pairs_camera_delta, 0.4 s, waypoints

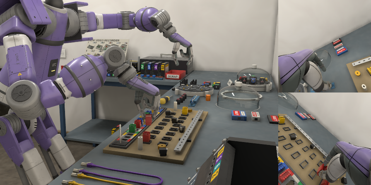R 33 75 1028, 5 98 20, 99 -3 -10, 6, tips 15 31 124, 16 60 125, 6 44 67, -10 41 58. L 199 -136 1411, 0 98 21, -100 -1 8, 19, tips 15 -23 125, 15 -70 125, 6 -43 74, -10 -40 66. Base. Camera 384, 0 -98 -21

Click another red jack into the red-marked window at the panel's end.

R: position x=-20 y=+2 z=-10 rotation rx=+0.2 ry=-35.8 rz=-7.7 grip=-6 thumb thumb_x=+4 thumb_y=+32 thumb_z=-15 index index_x=+7 index_y=-33 index_z=-17 middle middle_x=+0 middle_y=+0 middle_z=-3 ring ring_x=+0 ring_y=+1 ring_z=-1 | L: position x=-1 y=+0 z=+0 grip=-1 thumb thumb_x=+0 thumb_y=+0 thumb_z=+0 index index_x=+0 index_y=+0 index_z=+0 middle middle_x=+0 middle_y=-1 middle_z=-1 ring ring_x=+0 ring_y=-1 ring_z=-1 | base forward=-1 left=+0 turn_left=+0.0
